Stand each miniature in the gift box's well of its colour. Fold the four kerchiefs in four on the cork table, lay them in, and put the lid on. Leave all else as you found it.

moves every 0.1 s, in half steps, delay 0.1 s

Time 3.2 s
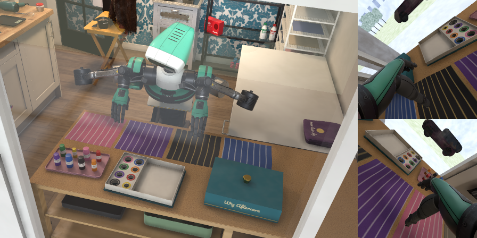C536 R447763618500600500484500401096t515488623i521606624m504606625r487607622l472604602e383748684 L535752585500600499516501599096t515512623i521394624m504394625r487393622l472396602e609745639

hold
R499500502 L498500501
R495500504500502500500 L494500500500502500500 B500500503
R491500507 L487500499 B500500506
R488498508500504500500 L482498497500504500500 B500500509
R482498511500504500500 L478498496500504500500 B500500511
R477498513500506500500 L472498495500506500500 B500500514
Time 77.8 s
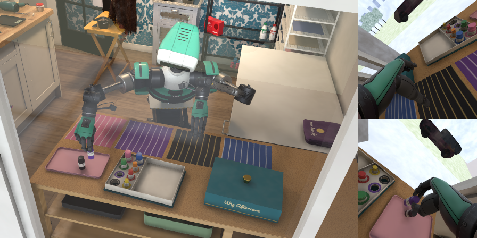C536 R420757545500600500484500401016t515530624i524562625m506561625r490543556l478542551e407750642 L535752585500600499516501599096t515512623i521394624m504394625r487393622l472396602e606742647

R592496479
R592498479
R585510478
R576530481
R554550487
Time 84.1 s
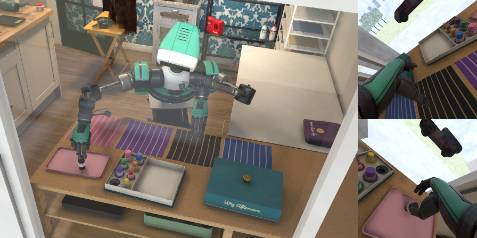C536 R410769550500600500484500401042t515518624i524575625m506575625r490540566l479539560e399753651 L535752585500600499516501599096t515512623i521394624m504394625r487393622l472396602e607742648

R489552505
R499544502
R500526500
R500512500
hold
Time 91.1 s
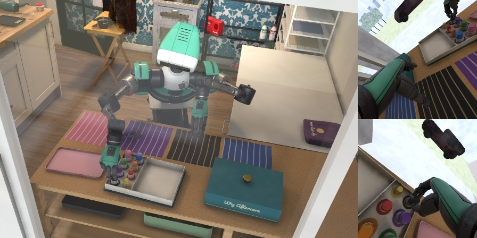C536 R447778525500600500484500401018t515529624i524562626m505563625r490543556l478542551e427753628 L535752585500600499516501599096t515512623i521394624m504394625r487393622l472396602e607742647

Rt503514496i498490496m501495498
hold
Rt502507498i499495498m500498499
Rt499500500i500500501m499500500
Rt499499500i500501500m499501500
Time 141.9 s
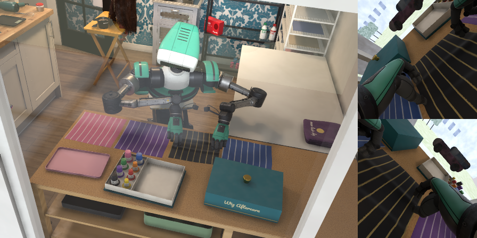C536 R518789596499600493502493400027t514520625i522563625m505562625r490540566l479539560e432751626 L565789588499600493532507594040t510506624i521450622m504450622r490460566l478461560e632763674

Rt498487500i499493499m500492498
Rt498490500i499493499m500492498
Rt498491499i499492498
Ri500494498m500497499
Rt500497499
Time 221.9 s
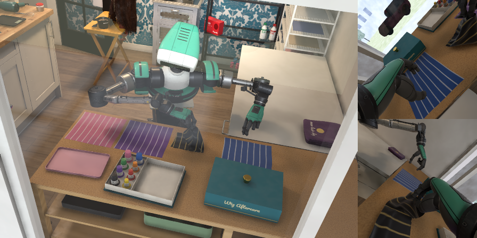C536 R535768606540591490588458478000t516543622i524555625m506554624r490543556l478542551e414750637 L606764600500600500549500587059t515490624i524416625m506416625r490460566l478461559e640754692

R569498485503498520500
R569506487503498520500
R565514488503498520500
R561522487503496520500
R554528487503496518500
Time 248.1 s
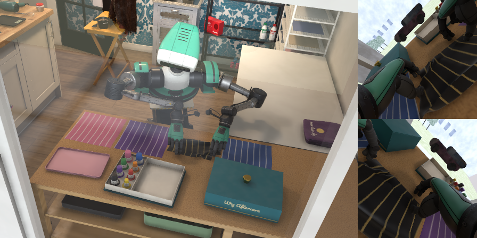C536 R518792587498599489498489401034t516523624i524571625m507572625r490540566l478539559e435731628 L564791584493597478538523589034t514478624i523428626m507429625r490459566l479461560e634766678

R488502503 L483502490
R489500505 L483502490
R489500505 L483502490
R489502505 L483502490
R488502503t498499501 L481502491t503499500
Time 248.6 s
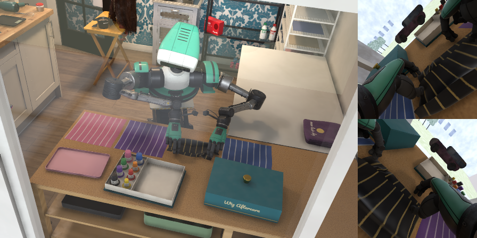C536 R516792588498599489498489401034t515522624i524571625m507572625r490540566l478539559e433731629 L560791582493597478539523589034t514478624i523428626m507429625r490459566l479461560e632767675

R488502503 L483502490
R490502503 L485502490
R492502502 L488502493
R494502502 L490502494
hold
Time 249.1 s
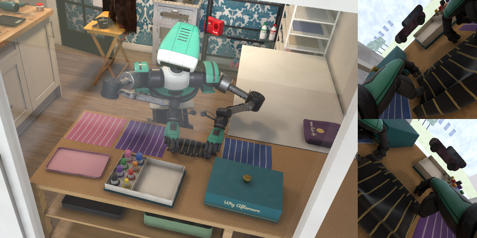C536 R514792589498599489498489401033t515523625i524571625m507572625r490540566l478539559e430732630 L557791580493597478539523589034t514478624i523428626m507429625r490459566l479461560e630768672

R496502501 Lt503498500
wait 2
Rt499498499
L498502499
R496502501 L495502497
R492502500t499498500 L493502496
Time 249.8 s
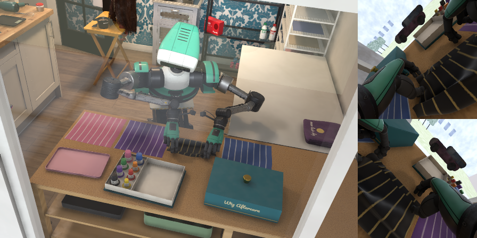C536 R513792589498599489498489401034t515522624i524571625m507572625r490540566l478539559e430732630 L556791580493597478539523589034t515478624i523428626m507429625r490459566l479461560e629768671

R490500501e489496505 L490502494
R487500499e490494507 L488502495e496496493
Rt499499501 L488502493
R494500500 L488502493
L491502496
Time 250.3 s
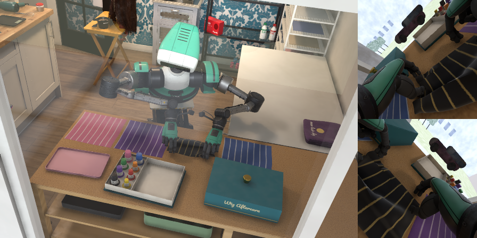C536 R511792589498599489498489401035t514521624i524571625m507572625r490540566l478539559e428731631 L554791579493597478539523589034t516477624i523428626m507429625r490459566l479461560e628768669

R498496501t500501500 L495502497
R499484498
R498468501500496500500 L498496499
R495456504502490499500 L498482499
R493452510504482499500 L505466503500498500500
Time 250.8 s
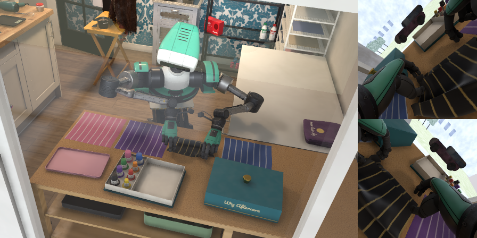C536 R511789589498599489499489401034t515522625i524571625m507572625r490540566l478539559e427730632 L553791578493597478539523589034t516478624i523428626m507429625r490459566l479461560e627768668

R489454513504476501500 L524454510504496499500t499500500
R488460516505472503500 L540454518510496497500t498501500
R490464515504472501500e468492526 L553456520513494496500
R491470513504476501500 L555464520515494496500
R493476510504482501500 L551468519513494494500
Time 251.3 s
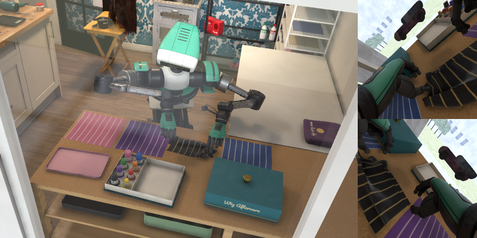C536 R508779593499600493519493402034t515522625i524571625m507572625r490540566l478539559e419729637 L560781581495598483536518591033t516477624i523428626m507429625r490459566l479461560e629763670

R496486507502488501500 L542476517512496497500
L533482514510496497500
R500498500 L523488508
hold
L502496501
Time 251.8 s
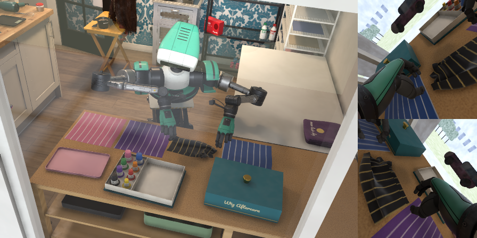C536 R507775594499600495528495404034t515522625i524571625m507572625r490540566l478539559e416728640 L570776585498600491533509594034t515477624i523428626m507429625r490459566l479461560e632759673

hold
hold
L496502501503502497500t500502500i500499500m500499500
L490502501507504494500t500507500i500494500m500493500
L483504498510506491500t500512500i500488500m500488500
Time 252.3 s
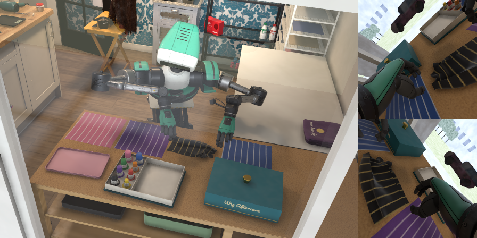C536 R507775594499600495528495404034t515522625i524571625m507572625r490540566l478539559e416728640 L570775585499600492533508594034t515478624i523428626m507429625r490459566l479461560e631759673

L479504498512508490500t500516500i500484500m500484500
L478506496514508490500t500515500i500486500m500486500
L479504498513510488500
L477504498513510488500
L477504498513510488500
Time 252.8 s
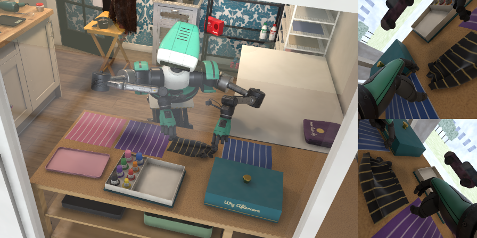C536 R507775594499600495528495404034t515522625i524571625m507572625r490540566l478539559e416728640 L566777585507600502540495592073t515497625i524409626m507409626r490459566l479461560e626758665

L479506498514508490500
L481506499514508490500
L483506498514510490500
L483508498513510488500
L481516499
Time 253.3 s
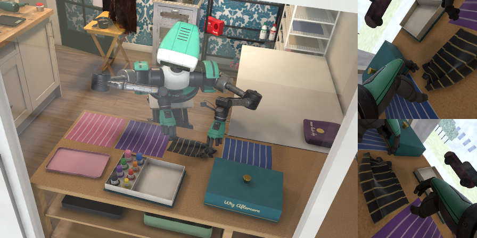C536 R507775594499600495528495404034t515522625i524571625m507572625r490540566l478539559e416728640 L561778585517598513546480587075t515499624i524409626m507408626r490459566l479461560e619756657

L481522497
L487524499
L493518498
L496510499
L498504501
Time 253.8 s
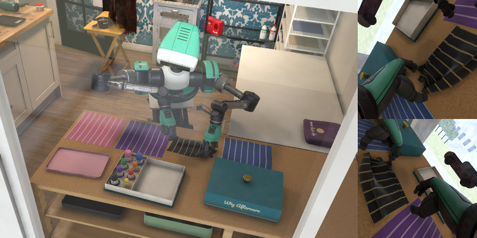C536 R507775594499600495528495404034t515522625i524571625m507572625r490540566l478539559e416728640 L558783585521596516547476585075t515499624i524409626m507408626r490459566l479461560e616757654

hold
hold
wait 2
L500502500
L502508499e504496501
L504514499
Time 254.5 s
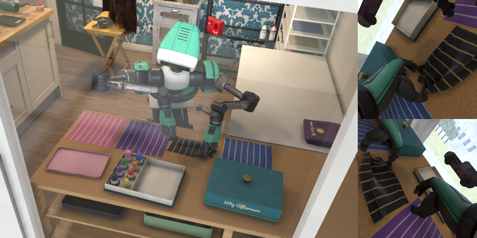C536 R507775594499600495528495404034t515522625i524571625m507572625r490540566l478539559e416728640 L557784584521597516547476585075t515499624i524409626m507408626r490459566l479461560e616758654

L506516498
L505516496
L506516498
L508514498
L512510497
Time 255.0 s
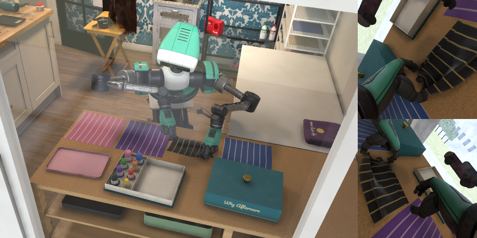C536 R507775594499600494528495404034t515522625i524571625m507572625r490540566l478539559e416729639 L559788584521596516547476585075t515499624i524409626m507408626r490459566l479461560e617758655

L517506495
L520504497
L518500499
L518500499
L518500499
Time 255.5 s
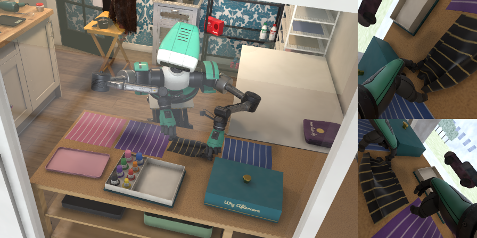C536 R507775594499600495528495404034t515522625i524571625m507572625r490540566l478539559e416729639 L563789583521597516547476585075t515499624i524408626m507408626r490459566l479461560e619759657

L520500499
L518500499
L516500500
L510500499
L508500500
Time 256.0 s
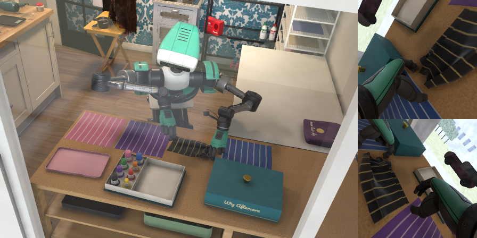C536 R507775594499600495528495404034t515522625i524571625m507572625r490540566l478539559e416729639 L567789583521597516547476585075t515499624i524408626m507408626r490459566l479461560e621759658

hold
hold
Li500500499
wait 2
L498490501
L496480499
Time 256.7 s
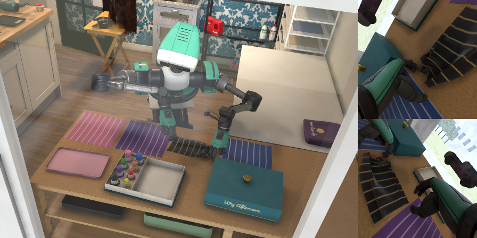C536 R507775594499600495528495404034t515522625i524571625m507572625r490540566l478539559e416729639 L568790582521596516547476585075t515499624i524408625m507408626r490459566l479461560e621760659

L489470499i500500501
L482468501
L470476504
L461490509
L457500510
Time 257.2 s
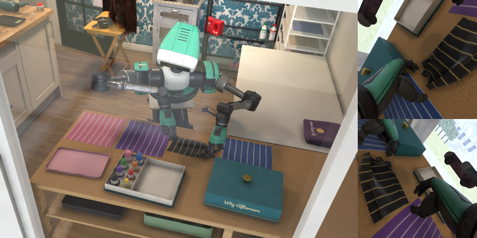C536 R507775594499600495528495404034t515522625i524571625m507572625r490540566l478539559e416729639 L563784583521597516547476585075t515499624i524408626m507408626r490459566l479461560e619757656

L459504509
L471514506e492498492
L485522504
L494522502
L498518501
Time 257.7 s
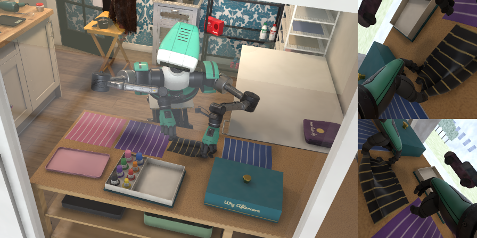C536 R507775594499600495528495404034t515522625i524571625m507572625r490540566l478539559e416729639 L556787584521596516547476585075t515499624i524408626m507408626r490459566l479461560e616758654

hold
hold
hold
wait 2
L501504502
L501508502
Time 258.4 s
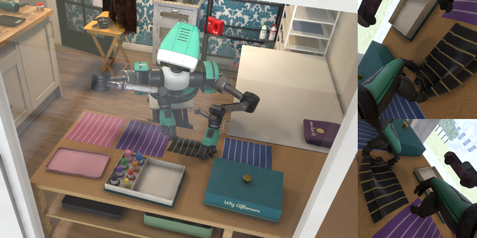C536 R507775594499600495528495404034t515522625i524571625m507572625r490540566l478539559e416729639 L556789584521597516547476585075t515499624i524408626m507408626r490459566l479461560e617759654

hold
hold
L504502499
L508502498
L513502496i500499499
L518502497
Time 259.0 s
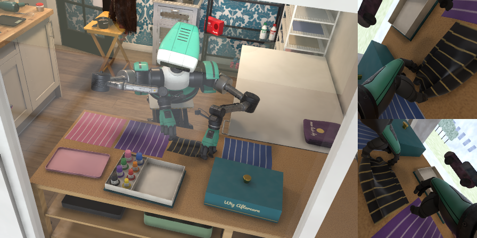C536 R507775594499600495528495404034t515522625i524571625m507572625r490540566l478539559e416729639 L556789584520597516547476585075t515499624i524409626m507408626r490459566l479461560e617759655

L520502497
L518500497i499500500
L518500497
L518500497
L518500497i499501501
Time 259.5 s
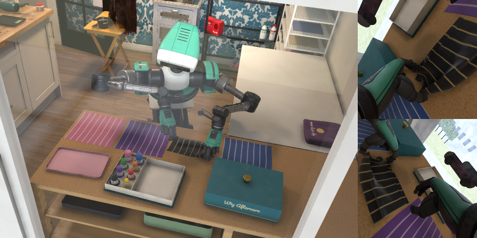C536 R507775594499600495528495404034t515522625i524571625m507572625r490540566l478539559e416729639 L561790583520597516547476585076t515499624i524407625m507408626r490459566l479461560e618759656

L518502497
L518502497
L518502497i499502500
L516502498
L514502498
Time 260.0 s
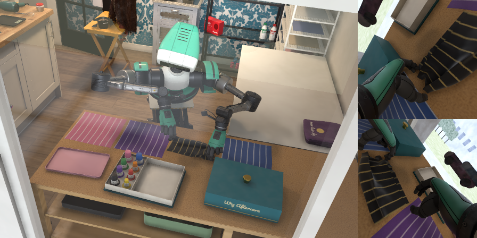C536 R507775594499600494528495404034t515522625i524571625m507572625r490540566l478539559e416729639 L565789583520597516547476585076t515499624i524407626m507408626r490459566l479461560e620759658

L512502499
hold
L506502498
hold
hold
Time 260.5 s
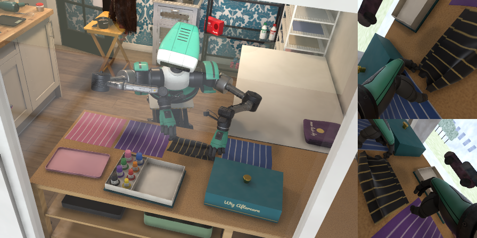C536 R507775594499600495528495404034t515522625i524571625m507572625r490540566l478539559e416729639 L567790582520597516547476585075t515499624i524408625m507408626r490459566l479461560e621760658

hold
L504502501
L508502500
L512502499
L512500497
L508490498
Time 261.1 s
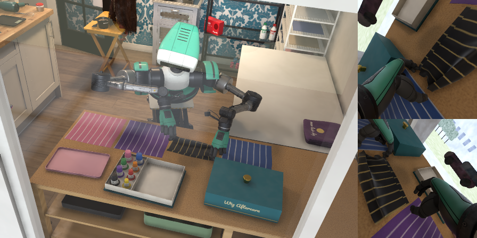C536 R507775594499600495528495404034t515522625i524571625m507572625r490540566l478539559e416729639 L569790582520597516547476585075t515499624i524408625m507408626r490459566l479461560e621760659

L502476501
L495462512502500501500
L487458522503500503500i500499500
L481470534504498505500i501499500
L477488544504498507500
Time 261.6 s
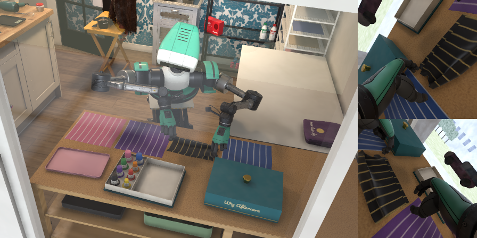C536 R507775594499600495528495404034t515522625i524571625m507572625r490540566l478539559e416729639 L568783584519597517547476585075t515499624i523409626m507408626r490459566l479461560e621758659

L477498546505498509500e515500517
L480498539505498509500
L483498530504498507500
L487500522504498505500
hold
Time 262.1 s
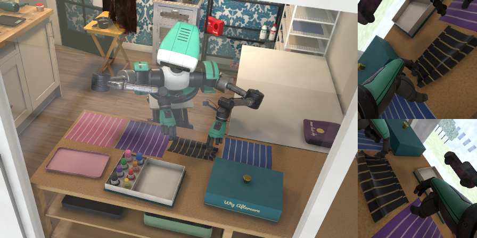C536 R507775594499600495528495404034t515522625i524571625m507572625r490540566l478539559e416729639 L563782594513597520547476585075t515499624i524408626m507408626r490459566l479461560e624758662

L497500505
hold
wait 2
R508502498502494499500t500494500i500506500m500506500 L497498505498496501500t500495500i500505500m500505500
R517504493502484499500 L495496512494492502500t500489500i500511500m500511500
R528508488504474499500 L491496519490490503500t500488500i500512500m500512500
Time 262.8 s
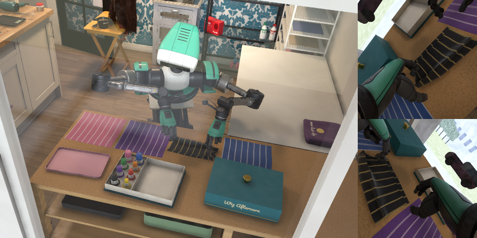C536 R508776594499600495530496405040t515519625i524574625m507575625r490540566l478539559e416729639 L562782596511597520546477586070t515496625i524411626m507411626r490459566l479461560e625758662

R535508484504470499500 L490496524487486506500t500489500i500511500m500512500
R539510483506468498500 L489496526487484506500t500491500i500505500m500505500
R539510483506466498500e520506484 L489494528487484506500t500498500i500505500m500504500
R539510483506464498500 L489494526487484506500t500497500
R539508483504466499500 L489496526487484506500m500503500
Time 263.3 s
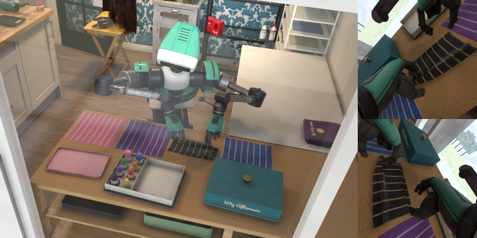C536 R517778590500600500555500416046t515516624i524577625m507577625r490540566l478539559e420731635 L559781601505599511536488593043t515483625i524425626m507424626r490459566l479461560e629759668

R539512485504466499500 L486500525487484506500t500491498i499505499m500505498r500500499l500500498
R539510483506466498500 L483498521487486504500t500499500i500501500m500501500r500500501l500500499
R535510484506466498500 L478500519487486504500i500499500m500499500l501500500
R532512487506468498500 L471504516488486503500l500500501
R533520491503470497500 L466508513490486503500
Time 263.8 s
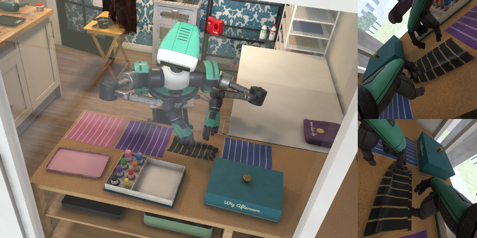C536 R527781586500600505577503436046t515516624i524577625m507577625r490540566l478539559e427735630 L555781606500600499523501597038t515480624i524427625m507427625r490459566l479461559e631759672

R535530490501474498500 L463508510490486501500
R529538494500478500500e529520484 L467508507492488500500
R525538499500482500500e523516487 L471508506492490500500
R517530502500486500500e514514492 L478504504494492502500
R513522503499490498500e509512495 L484502502496494501500
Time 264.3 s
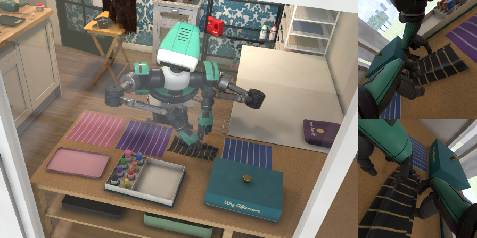C536 R534789585499600507588504453046t515516624i524577625m507577625r490540566l478539559e434740626 L546783608499600491513509599039t515480625i524426625m507426625r490459566l478461560e628761667

R506510500
R502504501
hold
L500500500
hold
R500502500
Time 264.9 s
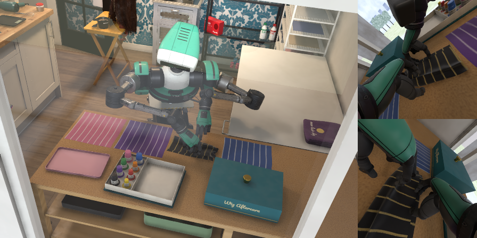C536 R535791585500600506590503456046t515516624i524577625m507577625r490540566l478539559e436742625 L545783608499600490511510599039t515480625i524426625m507426625r490459566l478461560e627761666

R500506500
R500508500
hold
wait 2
R498500501
R498502501
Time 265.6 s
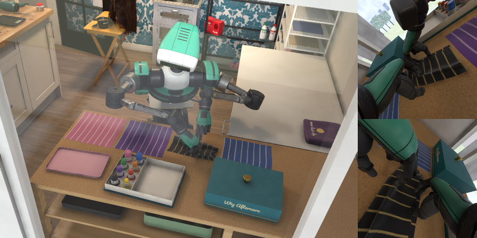C536 R535792585500600506590503456046t515516624i524577625m507577625r490540566l478539559e436742625 L545783608499600490511510599039t515480625i524426625m507426625r490459566l478461560e627761666

hold
hold
R499500502t500507500i500495500m500495500
R497500503t500513500i500489500m500489500
R495500504i500488500m500488500
R493502504t500505500i500495500m500493500
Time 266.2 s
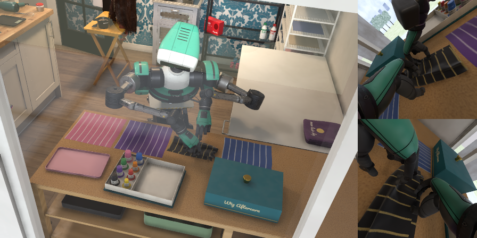C536 R535793585500600506590503456031t515525625i524570625m507571625r490540566l478539559e435742625 L545783608499600490511510599039t515480625i524426625m507426625r490459566l478461560e627761666

R493502504t500502500i500496500m499495500
Rt501504499i499498500m499498500
R494502502501500502500t501509498i499495499m499496499r500501498l501500498
R492502502t501513496i499494498m500493497r500500497
R492502502t501509497m500494498l501501497
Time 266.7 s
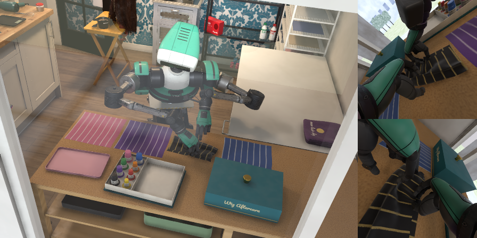C536 R534793586499600506590503456015t516534623i523563625m506566625r490541565l479539558e434742626 L545783608499600490511510599039t515480625i524426625m507426625r490459566l478461560e627761666

R493500504t500503499r500500497
R497498503t500498501i500500501m500500501r500500497l500500498
Rt500496502m500501501r500500497l500500498
Rt500496502r500500497l500500498
Rt499491502i501505501m500503501r500500505l500499505
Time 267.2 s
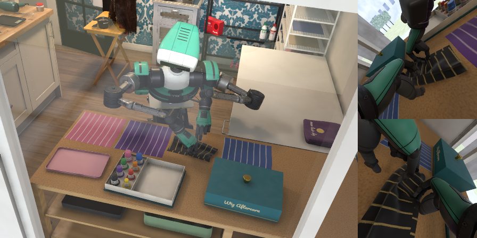C536 R533793586499600506590504456008t516537623i523560625m506561624r491540560l479540554e433742626 L545783608499600490511510599039t515480625i524426625m507426625r490459566l478461560e627761666

Ri501506501
Rt499502501i501497501m500497501
R498500501t500504500i500496500
R496500501t500505500i500494500
R495502504t500505500i500493500m500495500
